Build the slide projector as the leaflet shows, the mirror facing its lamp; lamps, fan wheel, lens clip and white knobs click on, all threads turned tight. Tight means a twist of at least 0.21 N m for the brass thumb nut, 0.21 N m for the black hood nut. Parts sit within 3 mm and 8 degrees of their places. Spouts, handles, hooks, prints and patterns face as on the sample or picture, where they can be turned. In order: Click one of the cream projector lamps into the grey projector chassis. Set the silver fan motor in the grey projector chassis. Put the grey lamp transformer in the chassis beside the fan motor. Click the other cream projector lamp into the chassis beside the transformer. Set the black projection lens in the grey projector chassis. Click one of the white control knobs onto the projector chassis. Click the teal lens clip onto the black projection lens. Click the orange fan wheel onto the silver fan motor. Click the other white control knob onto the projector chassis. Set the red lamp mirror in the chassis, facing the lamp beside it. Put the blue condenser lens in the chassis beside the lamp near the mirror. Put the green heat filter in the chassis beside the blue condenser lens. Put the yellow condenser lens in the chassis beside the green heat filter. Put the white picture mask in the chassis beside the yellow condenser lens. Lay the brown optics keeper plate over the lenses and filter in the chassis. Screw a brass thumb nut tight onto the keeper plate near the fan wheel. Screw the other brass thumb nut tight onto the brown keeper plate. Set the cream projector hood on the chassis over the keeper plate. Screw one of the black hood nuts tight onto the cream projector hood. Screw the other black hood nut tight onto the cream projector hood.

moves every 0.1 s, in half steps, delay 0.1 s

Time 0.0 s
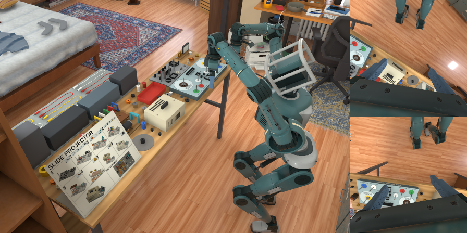C542 R583729625501600500483500401110e646695659 L542705550500600500484500401110e583680494

hold
R500496500 L500498500
R500488500e500488500 L500490500e500488500
R500478500e500476500 L500478500e500476500
R500468500e500466502 L500466500e500464500
R500458500e500460500 L500458500e500460502
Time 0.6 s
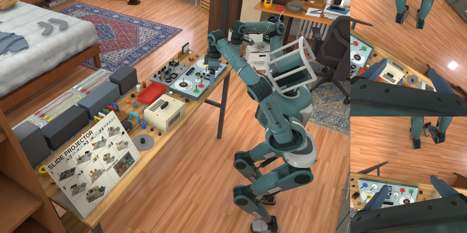C542 R583724625501600500483500401110e646690659 L542701550500600500484500401110e583676495

R500450500e499456498 L500450500e499460506
R500450500e501456496 L500450500e499460506
R500458500e500458498 L500456500e500460502
R500460500e500458500 L500460500e500458500
R500460500e500460500 L500460500e500458500
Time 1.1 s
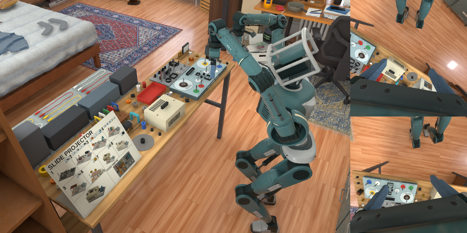C542 R583712625501600500483500401110e646679659 L542688550500600500484500401110e583665495

R500460500e500460502 L500460500e500458498
R500460500e500460500 L500458500e500458500
R500458500e500458500 L500458500e500458500
R500456500e500458500 L500456500e500458500
R500456500e500458500 L500456500e500458500
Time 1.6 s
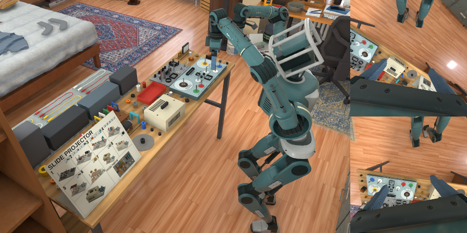C542 R583700625501600500484500401110e646667659 L542677550500600500484500401110e583654495

R500460500e500458500 L500462500e500458498
R500462500e500460500 L500464500e500458498
R500460500e500460500 L500458500e500460500
R500460500e500460500 L500458500e500460500
R500462500e500460500 L500462500e500460500
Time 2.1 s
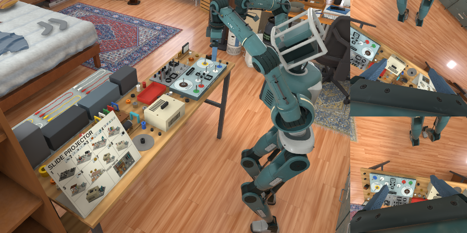C542 R583689625501600500483500401110e646656659 L542666550500600500484500401110e583643495

R500460500e500460500 L500460500e500460500
R500460500e500460500 L500460500e500458500
R500464500e500460502 L500466500e499458496
R500474500e501466504 L500474500e498460491
R500484500e501478504 L500484500e499474494
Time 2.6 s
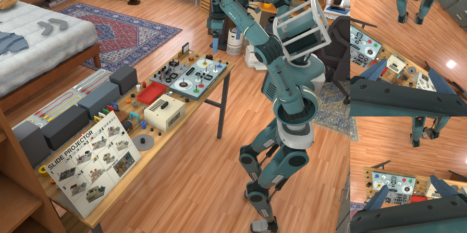C542 R583680625501600500484500401110e646646659 L542656550500600500484500401110e583632494

hold
R500500500
hold
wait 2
R500498502
R501498506500502502500
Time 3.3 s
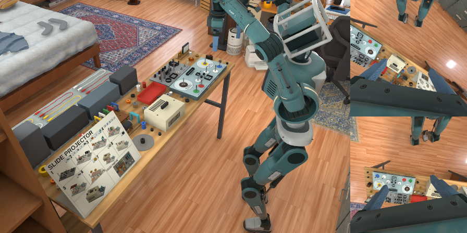C542 R583679625501600500483500401110e646645659 L542656550500600500484500401110e583630494

R504500511498506501500
R506500518497508503500e517510506
R507500524495510503500e523512507
R509500531493512504500e526518510
R512502536492514506500e531524515
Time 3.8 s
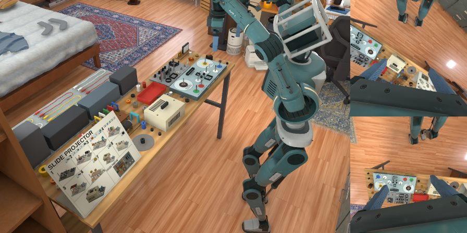C542 R584679629498600497478497402110e649647661 L542656550500600500484500401110e583631494

R513504540492516506500e533530518
R515508542490518506500e533534518
R514514544486518507500e535542518
R514518544484518507500e534550522
R512522544484516507500e528554523
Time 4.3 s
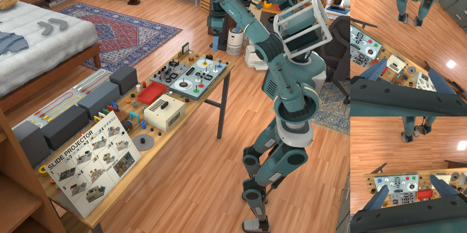C542 R588682640491599487463484409110e660659667 L542656550500600501484501401110e583631494

R509528539483514504500e524556522
R507534532481512504500e517562523
R502538527481512504500e509566523
R495542521481508504500e501570523
R487546511481504502500e487568522
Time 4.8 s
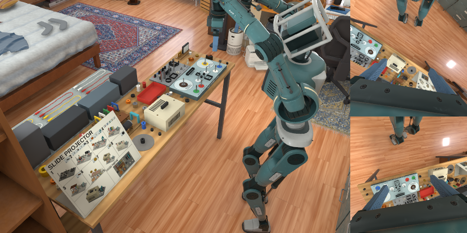C542 R589690649484594471453467418110e663677673 L542655550500600500484500401110e583630494

R479546501482500500500e479566520
R473544492484498500500e465562519
R467540482486494499500e457558517
R462538471488490497500
R457534463492488498500e440542511 Le500500498
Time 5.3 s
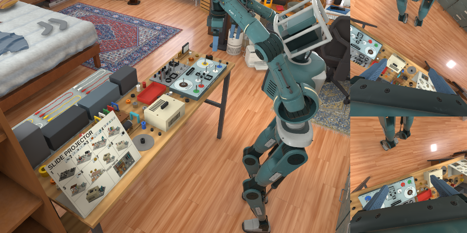C542 R582702647485589456455455423110e653693678 L542655550500600500484500401110e583631494

R455528457496486499500e437532508
R454520450500484498500e429518504 Le499500498
R455518446503482495500e426508499 Le498502501
R458510449509484496500e427496497
R463506448513484497500e430486492 Le500498498
